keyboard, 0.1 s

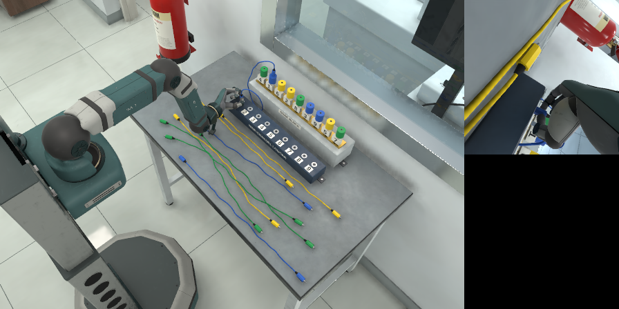R 36 1249 1137, 96 14 23, -21 -14 97, 0, tips 16 36 105, 18 57 108, 7 45 64. Base. Camera 2125, -1 82 57, 100 1 0

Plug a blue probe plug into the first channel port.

> f3 x1
